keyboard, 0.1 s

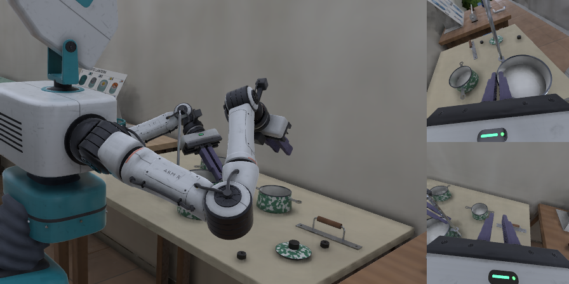R 203 331 1249, 50 57 65, 79 0 -61, 25. L 51 481 1432, 50 61 -62, -82 11 -55, 7. Base. Camera 588, 1 25 97, 100 -6 0

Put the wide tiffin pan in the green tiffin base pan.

L> f1 x7
